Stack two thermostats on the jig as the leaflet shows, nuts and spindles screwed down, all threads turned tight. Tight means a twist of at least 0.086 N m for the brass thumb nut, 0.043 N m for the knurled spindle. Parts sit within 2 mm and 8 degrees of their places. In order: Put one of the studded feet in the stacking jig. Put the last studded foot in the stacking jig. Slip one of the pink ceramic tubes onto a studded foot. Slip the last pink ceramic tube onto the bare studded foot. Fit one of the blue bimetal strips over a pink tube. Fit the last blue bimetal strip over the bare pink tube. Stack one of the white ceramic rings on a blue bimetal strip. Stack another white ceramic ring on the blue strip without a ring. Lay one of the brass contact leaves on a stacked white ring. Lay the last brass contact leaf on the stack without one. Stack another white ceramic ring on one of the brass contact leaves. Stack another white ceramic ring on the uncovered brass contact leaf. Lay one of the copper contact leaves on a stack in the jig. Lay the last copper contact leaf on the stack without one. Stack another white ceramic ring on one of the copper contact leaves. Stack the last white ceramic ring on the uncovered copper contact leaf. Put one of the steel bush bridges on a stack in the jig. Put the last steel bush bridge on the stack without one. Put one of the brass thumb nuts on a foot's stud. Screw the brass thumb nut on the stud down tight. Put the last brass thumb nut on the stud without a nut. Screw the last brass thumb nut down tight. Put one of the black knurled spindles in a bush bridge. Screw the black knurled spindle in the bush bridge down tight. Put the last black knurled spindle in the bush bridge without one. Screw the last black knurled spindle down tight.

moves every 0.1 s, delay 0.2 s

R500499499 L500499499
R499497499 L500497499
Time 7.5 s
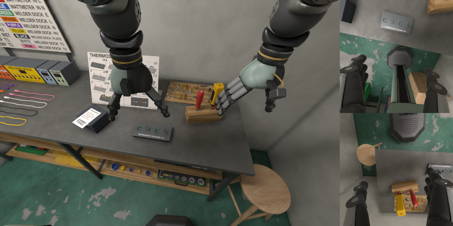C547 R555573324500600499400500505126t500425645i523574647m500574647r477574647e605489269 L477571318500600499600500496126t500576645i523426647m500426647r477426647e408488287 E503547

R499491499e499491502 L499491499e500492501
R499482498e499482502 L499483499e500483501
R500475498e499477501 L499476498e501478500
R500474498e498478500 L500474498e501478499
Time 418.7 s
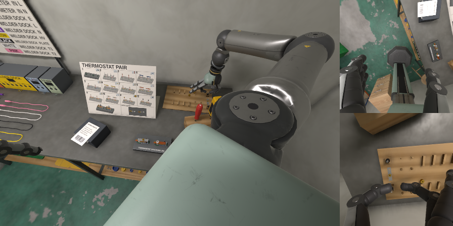C552 R558647402496600500401496513016t500482629i523603629m500516630r477602630e594549342 L414570264501600499561500579126t500576645i523426647m500426647r477426647e401486190 E448552

R502523499
R500513498
R500505498
hold
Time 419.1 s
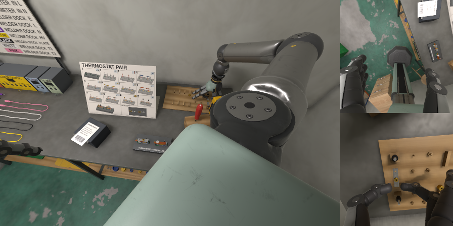C552 R562662403496600500401496513016t500482629i523603629m500516630r477602630e590551345 L414570264501600499561500579126t500576645i523426647m500426647r477426647e401486189 E448552

R500499499
hold
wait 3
R500498498
hold
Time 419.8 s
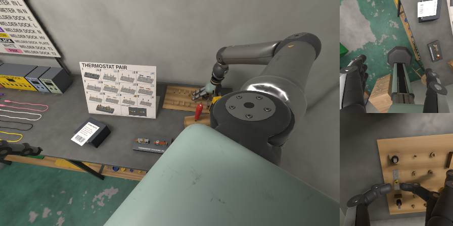C552 R562663403496600500401496513016t500482629i523603629m500516630r477602630e590551345 L415570264501600499561500579126t500576645i523426647m500426647r477426647e401486190 E448552

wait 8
R499501499
R499502498
R499502498
R500501499
R500502499
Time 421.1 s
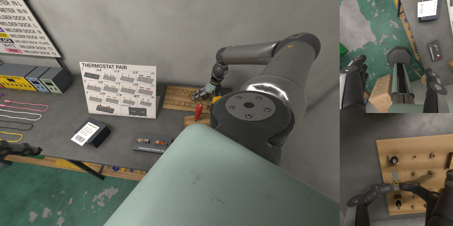C552 R562664403496600500401496513016t500482629i523603629m500516630r477602630e590551345 L415570264501600499561500579126t500576645i523426647m500426647r477426647e401486190 E448552

R500503499
R500503499
R501503498
R501503498
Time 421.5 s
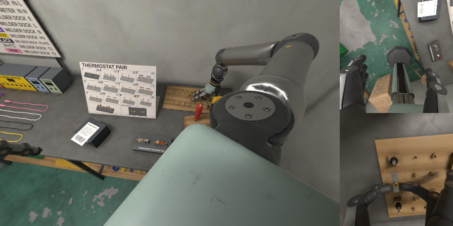C552 R562665403496600500401496513016t500482629i523603629m500516630r477602630e589551346 L415570264501600499561500579126t500576645i523426647m500426647r477426647e401486190 E448552

R500503499
R500502499
R500501499
R500501499
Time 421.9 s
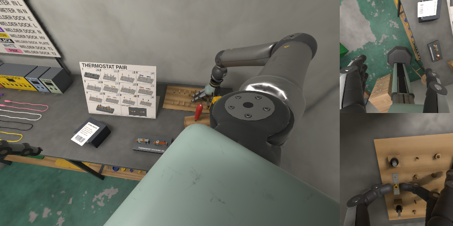C552 R562667403496600500401496513016t500482629i523603629m500516630r477602630e588552347 L415570264501600499561500579126t500576645i523426647m500426647r477426647e401486190 E448552

hold
R500500498
R500499499
hold
hold
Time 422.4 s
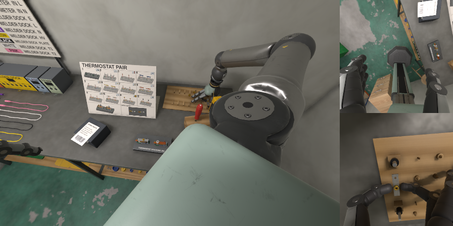C552 R562668403497600500401497513016t500482629i523603629m500516630r477602630e588552347 L415570264501600499561500579126t500576645i523426647m500426647r477426647e401486190 E448552

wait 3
R499499498t500503500m500497500
Rt500505500m500495500
hold
Rt500504500m500495500
Rt500503500m500495500
Rt500499500m500498499
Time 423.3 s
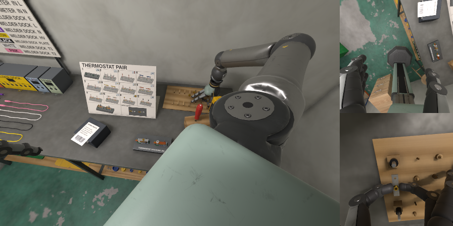C552 R562668403496600500401496513008t500486629i523603629m500512630r477602630e588552347 L415570264501600499561500579126t500576645i523426647m500426647r477426647e401486190 E448552

Rt500501498i500497503m500495496r500499501
R501500499t500502497i500494505m500494495r500495504
Rt500503498i500494505m500495497r500492506
Rt500504498i500494505m500494497r500493505
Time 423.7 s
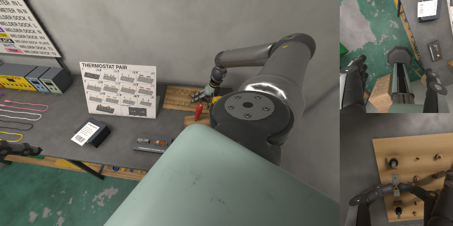C552 R562668403496600500401496513007t500486629i523602630m500511630r477601631e588552347 L415570264501600499561500579126t500576645i523426647m500426647r477426647e401486190 E448552

Ri500494505r500493505
Ri500493505r500493504
Rr500493504
Ri500494504r500493504
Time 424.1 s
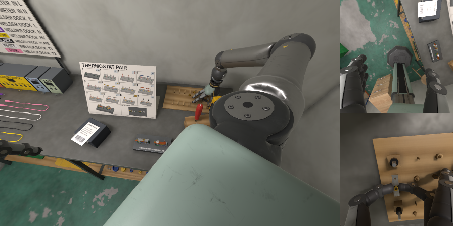C552 R562668403496600501401496513007t500486628i523595636m500511630r477594636e588552347 L415570264501600499561500579126t500576645i523426647m500426647r477426647e401486190 E448552

Ri500493504r500493504
hold
Ri500493504r500493504
Re496496503
Ri500493504
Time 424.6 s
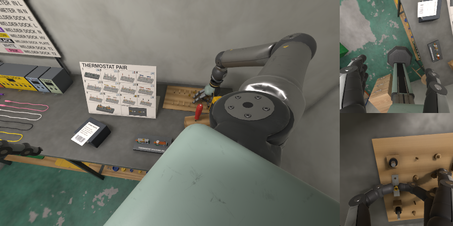C552 R561668403495600501401495513007t500486628i523591638m500511630r477589638e588552347 L415570264501600499561500579126t500576645i523426647m500426647r477426647e401486190 E448552

R501501498500500498500i500493504r500494503e495496505 Le499500502
Re495497505 Le500502501
R502502498
R502502498e495498504 Le501501501
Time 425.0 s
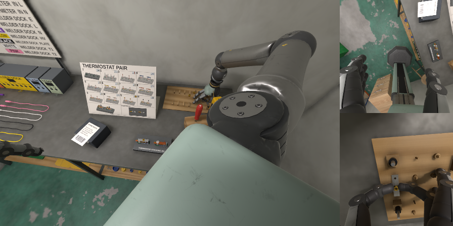C552 R561668403495600501401495513007t500486628i523589639m500511630r477587640e588550347 L415571264501600499561500579126t500576645i523426647m500426647r477426647e401487190 E448552

Re494498504
Ri500493504
Re495498504 Le500500501
hold
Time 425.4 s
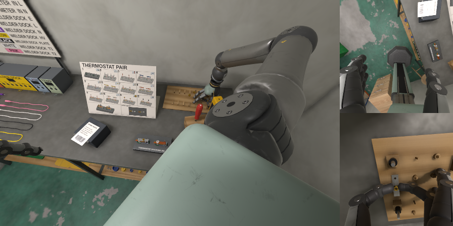C552 R561667404495600501401495513007t500486628i523589639m500511630r477587640e587548348 L415570264501600499561500579126t500576645i523426647m500426647r477426647e401486190 E448552

Re494498504
hold
Re494498504
hold
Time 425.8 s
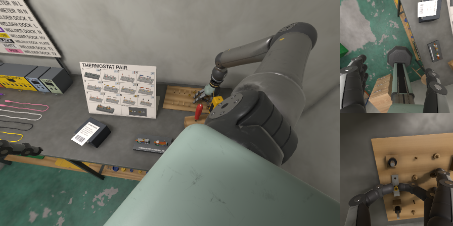C552 R561668404495600501401495513007t500486628i523588640m500511630r477586640e586546349 L415570264501600499561500579126t500576645i523426647m500426647r477426647e401487190 E448552

Re494499504
hold
Re493498505
R502500498
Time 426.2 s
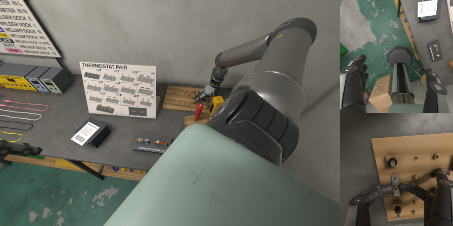C552 R561667404495600501401495513007t500486628i523588640m500511630r477586640e584543350 L415570264501600499561500579126t500576645i523426647m500426647r477426647e401486190 E448552

R502496497
R502486497
R502475498i500493504r500497502
R498467498500491499500i500495503r500497502
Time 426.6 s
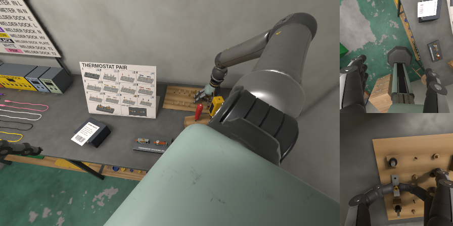C552 R561666403496600501401496513007t500486628i523585642m500511630r477584641e583541351 L415570264501600499561500579126t500576645i523426647m500426647r477426647e401486190 E448552

R492466496500477499500
R489473496500464499500r500496502
R487484496500455499500
R487493496499451499500
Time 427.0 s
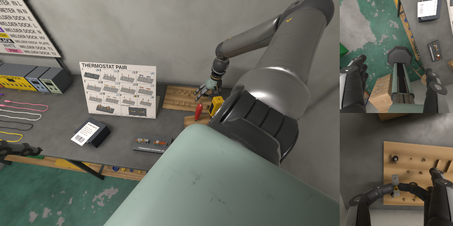C552 R560653403497600500401497490007t500486628i523579645m500511630r477581643e582532349 L415570264501600499561500579126t500576645i523426647m500426647r477426647e401486190 E448552

R487497495499451499500i500501499
R487499495500452500500
R486499495500450500500
R487498494501451499500t500504499i500498500r500499501
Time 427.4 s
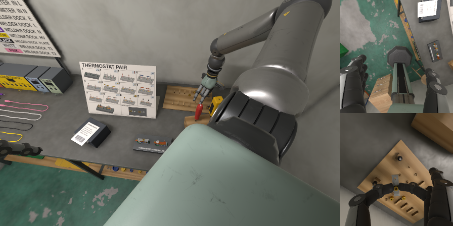C552 R554651401499600497432497427007t500486628i523579645m500511630r477578644e579528350 L415570264501600499561500579126t500576645i523426647m500426647r477426647e401486190 E448552

R486498493501450499500
R486499494500450500500
R487499494500451500500
R487499493500450500500
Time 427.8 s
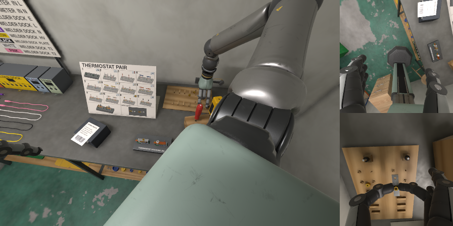C552 R548650399501600498500498400007t500486629i523577645m500511630r477578645e574525352 L415570264501600499561500579126t500576645i523426647m500426647r477426647e401486190 E448552

R487498493500450500500
R487499493501451500500
R486499493501450500500
R487499493500451500500
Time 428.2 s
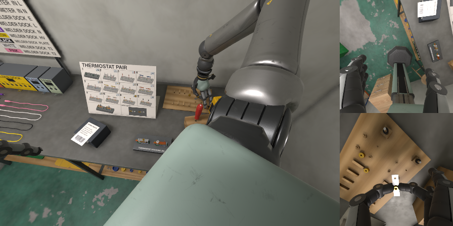C552 R542651397503600498568497427007t500486629i523577645m500511631r477578645e567521354 L415570264501600499561500579126t500576645i523426647m500426647r477426647e401486190 E448552

R487498492500450500500
R488498492500451500500e476488503
R488499492500450500500e474489503
R488499492500450500500
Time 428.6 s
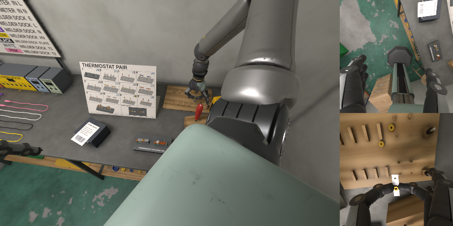C552 R537651394503600500600497493007t500486629i523577645m500511631r477577645e559516355 L415570264501600499561500579126t500576645i523426647m500426647r477426647e401486190 E448552

R488499492500451500500
R489499492500452500500
R488499491500451500500
R486498489499451500500
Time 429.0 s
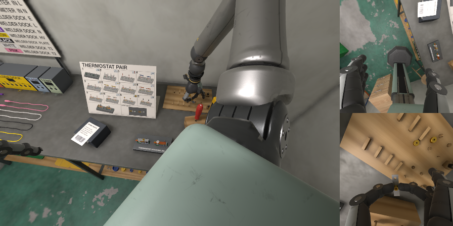C552 R531651391502600502578497562007t500486629i523577645m500511631r477577645e548511356 L415570264501600499561500579126t500576645i523426647m500426647r477426647e401486190 E448552

R483499487499453500500
R472499476500467501500
R459499462500486501500e486497499
R453499452e498503502
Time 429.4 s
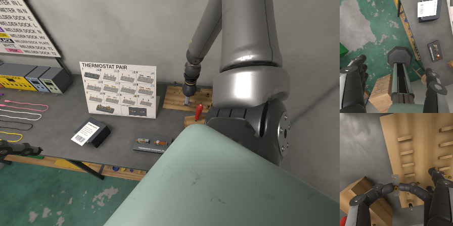C552 R524651386501600501520499598007t500486629i523577645m500511631r477578645e538508356 L415570264501600499561500579126t500576645i523426647m500426647r477426647e401486190 E448552

R456499447e499507504
R462499444e497511506
R467499441e495516508
R471499438e492521510
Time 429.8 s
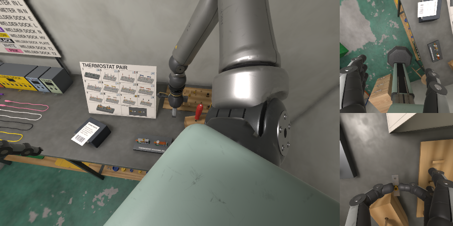C552 R505651366500600501513499599007t500486629i523577645m500511631r477577645e535508357 L415570264501600499561500579126t500576645i523426647m500426647r477426647e401486190 E448552

R476499438e482520509
R482499444e476518507
R488500451e473516505
R492505464499500500500e479520506
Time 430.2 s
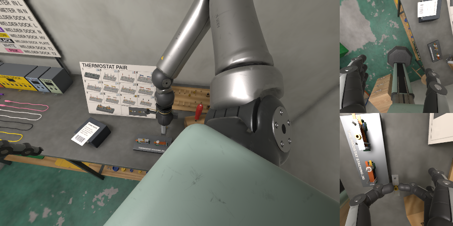C552 R493651340500600502513498599007t500486629i523577645m500511631r477577645e531515360 L415570264501600499561500579126t500576645i523426647m500426647r477426647e401486190 E448552

R496511478e485521506
R499510490e490514503
R500506497e495506501
Re499502500
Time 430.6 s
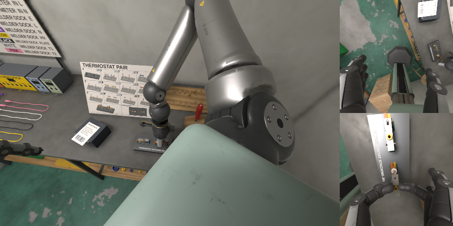C552 R491654327501600501513499599007t500486629i523577645m500511631r477577645e522523363 L415570264501600499561500579126t500576645i523426647m500426647r477426647e401486190 E448552

hold
hold
hold
R501499499
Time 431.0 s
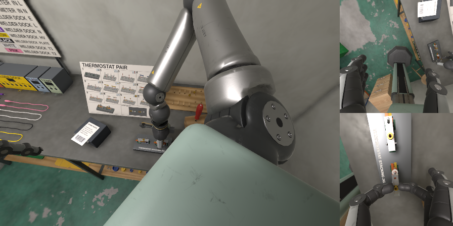C552 R491655327500600501513499599007t500486629i523577645m500511631r477577645e520525363 L415570264501600499561500579126t500576645i523426647m500426647r477426647e401486190 E448552

hold
hold
R501500499
hold
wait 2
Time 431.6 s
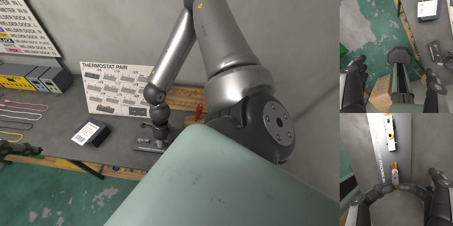C552 R491655327500600501513499599007t500486629i523577645m500511631r477577645e521525363 L415570264501600499561500579126t500576645i523426647m500426647r477426647e401486190 E448552

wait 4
Rt500504497m500494497
hold
R499499499
R499499499499500500500
R499499499
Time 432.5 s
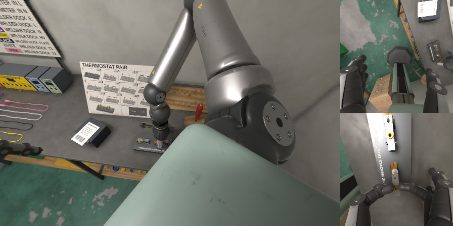C552 R491655327500600501513499599007t500486629i523577645m500511631r477577645e521525363 L415570264501600499561500579126t500576645i523426647m500426647r477426647e401486190 E448552

R499499499499500501500
R498499499499500501500
R498500499499501500500
R498500499499501500500
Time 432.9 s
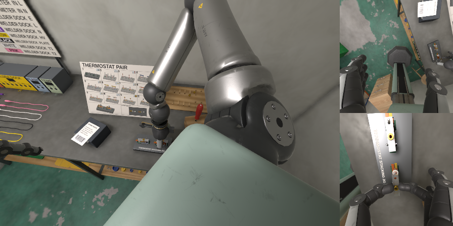C552 R490655327500600499513501599007t500486629i523577645m500511631r477577645e522525363 L415570264501600499561500579126t500576645i523426647m500426647r477426647e401486190 E448552

R499500499499500500500
R500500499
R501501499
R501502499
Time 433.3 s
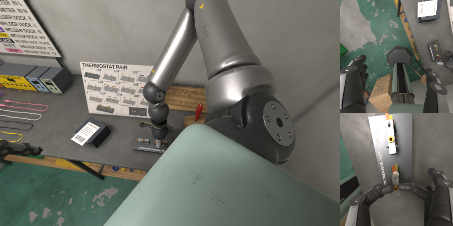C552 R489655327500600498514502599007t500486629i523577645m500511631r477577645e522525363 L415570264501600499561500579126t500576645i523426647m500426647r477426647e401486190 E448552

hold
R501501499
R500502499
R500504499
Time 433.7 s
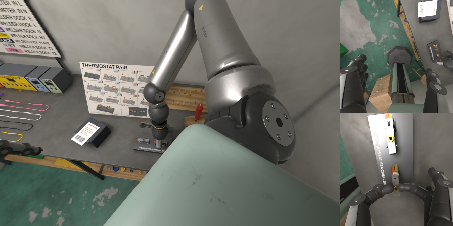C552 R489656327500600497514503599007t500486629i523577645m500511631r477577645e522526364 L415570264501600499561500579126t500576645i523426647m500426647r477426647e401486190 E448552

R500504499
R501503499
R500502499
R500502499
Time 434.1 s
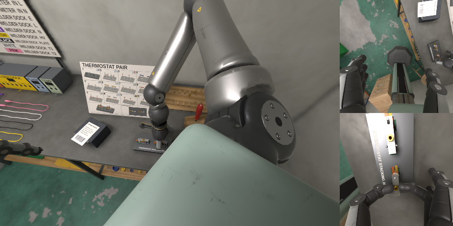C552 R489658327500600497514503599007t500486629i523577645m500511631r477577645e521527364 L415570264501600499561500579126t500576645i523426647m500426647r477426647e401486190 E448552

hold
R501501499
R501499499
hold
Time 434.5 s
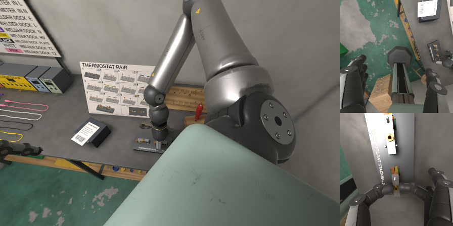C552 R489659327500600497514503599007t500486629i523577645m500511631r477577645e520528364 L415570264501600499561500579126t500576645i523426647m500426647r477426647e401486190 E448552

hold
hold
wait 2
Rt500502499m500496499
Rt500501500m500499500
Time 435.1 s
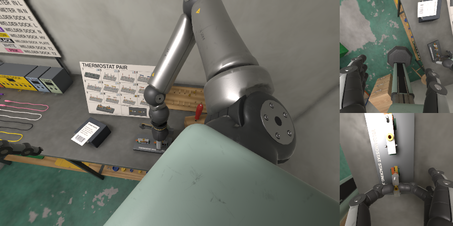C552 R489659327500600497514503599007t500486629i523577645m500511631r477577645e521528364 L415570264501600499561500579126t500576645i523426647m500426647r477426647e401486190 E448552

Rt500499500m500501500
hold
Rt500498500m500502500
Rt500498500m500502500
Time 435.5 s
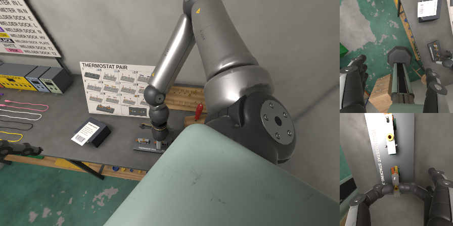C552 R489659327500600497514503599007t500486629i523577645m500511631r477577645e521528364 L415570264501600499561500579126t500576645i523426647m500426647r477426647e401486190 E448552

Rt500495500i500511495m500505500r500511494
Rt500496500i500517491m500505500r500516491
Ri500518489r500519488
Ri500514490r500514490
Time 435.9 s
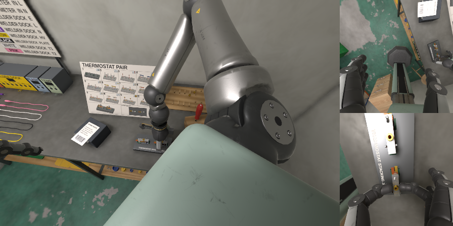C552 R489659327500600497514503599012t500484629i523580644m500514631r477580644e521528364 L415570264501600499561500579126t500576645i523426647m500426647r477426647e401486190 E448552

Ri500509493r500509493
Ri500506495r500505496
Rr500503497
hold
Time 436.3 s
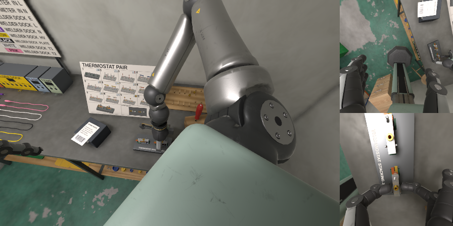C552 R489659327500600497514503599019t500481629i523599632m500517631r477599632e521528364 L415570264501600499561500579126t500576645i523426647m500426647r477426647e401486190 E448552

hold
Rr500501499
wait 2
R500496499
R500492500
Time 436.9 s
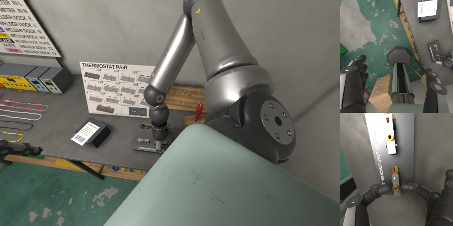C552 R489659327500600497514503599019t500481629i523602629m500518631r477602629e521528364 L415570264501600499561500579126t500576645i523426647m500426647r477426647e401486190 E448552

R501487505500503500500
R503483513500507500500
R506488529500513500500
R509495544501518500500
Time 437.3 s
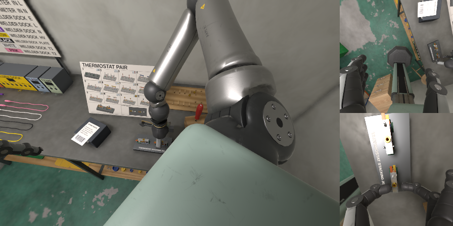C552 R490655329500600497517503599019t500481629i523602629m500518631r477602629e523525364 L415570264501600499561500579126t500576645i523426647m500426647r477426647e401486190 E448552

R513499554501523500500
R516499559501526500500
R519499558501526499500
R521499557501526499500
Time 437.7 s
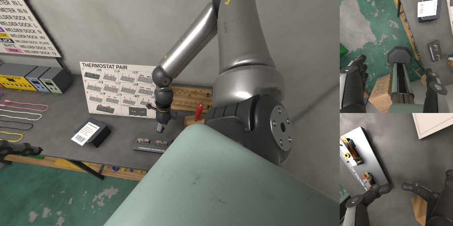C552 R494653349499600498545502589019t500481629i523602629m500518631r477602629e540524363 L415570264501600499561500579126t500576645i523426647m500426647r477426647e401486190 E448552

R524499557501527499500
R527499556501527499500
R529499553501526499500e517510498
R531499552501526499500e512511499
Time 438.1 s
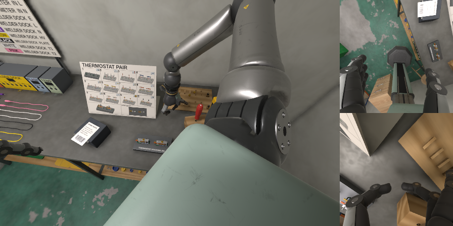C552 R503653375500600499577501564019t500481629i523602629m500518631r477602629e553527362 L415570264501600499561500579126t500576645i523426647m500426647r477426647e401486190 E448552

R535499551501526498500e508510500
R536499550501526498500e504510501
R536500545501525498500
R537502542501524499500
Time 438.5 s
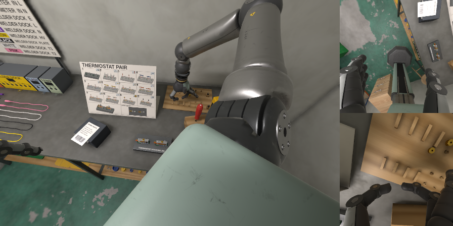C552 R517653398501600499596499529019t500481629i523602629m500518631r477602629e560532361 L415570264501600499561500579126t500576645i523426647m500426647r477426647e401486190 E448552

R530508533501519499500
R525516525501515499500
R514519513501508499500
R506518505501504500500
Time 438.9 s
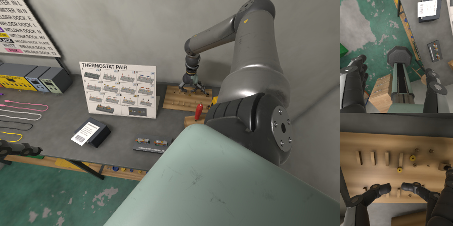C552 R531656415503600499600497497019t500481629i523602629m500518631r477602629e559536362 L415570264501600499561500579126t500576645i523426647m500426647r477426647e401486189 E448552

R501511500501501500500
R501503498
R500499498
hold
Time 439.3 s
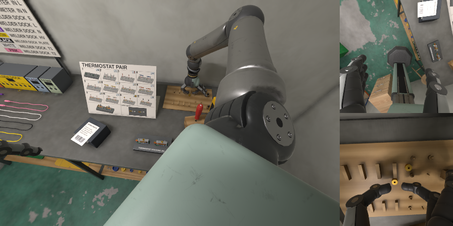C552 R534663418503600499600497491019t500481629i523602629m500518631r477602629e555541364 L415570264501600499561500579126t500576645i523426647m500426647r477426647e401486189 E448552

hold
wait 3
R499498498
hold
hold
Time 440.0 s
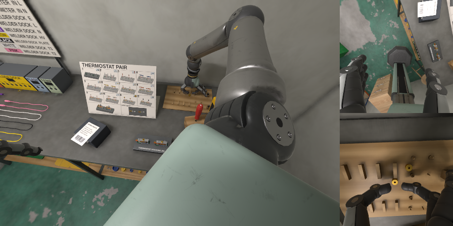C552 R534663418503600500600497491019t500481629i523602629m500518631r477602629e555541364 L415570264501600499561500579126t500576645i523426647m500426647r477426647e401486189 E448552

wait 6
R500500499
R500502499
hold
R500500499
